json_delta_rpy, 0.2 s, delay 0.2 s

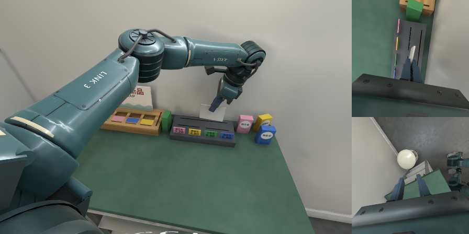R 445 -263 184, 20 -8 -98, -98 3 -20, 32. L 579 161 133, -7 34 -94, 97 25 2, 3. Base. Head 30 40. Camera 103 43 484, 66 38 -64, 50 -87 0

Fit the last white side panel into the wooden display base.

{"left": {"position": {"x": -6.1, "y": 17.6, "z": 1.7}, "rotation": {"roll": 0.5, "pitch": 0.2, "yaw": -7.0}}}
